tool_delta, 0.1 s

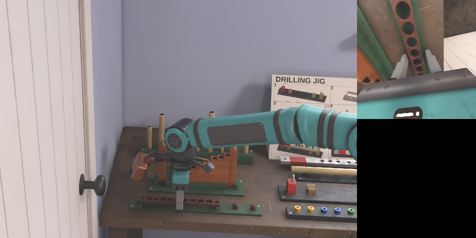R 38 983 1455, 0 100 0, -4 0 -100, 43. Camera 1008, 2 44 90, 100 -3 0

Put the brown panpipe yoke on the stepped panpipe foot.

R500500500500500500475
